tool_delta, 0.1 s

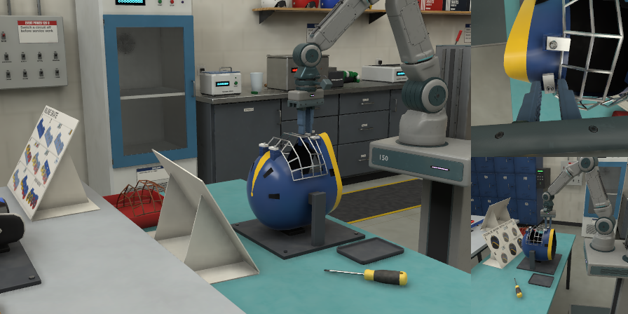R 210 276 1610, -1 100 0, -77 0 -63, 20. Base. Camera 1331, 0 22 98, 100 1 0

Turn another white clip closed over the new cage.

R500500502500500500496 B500500500
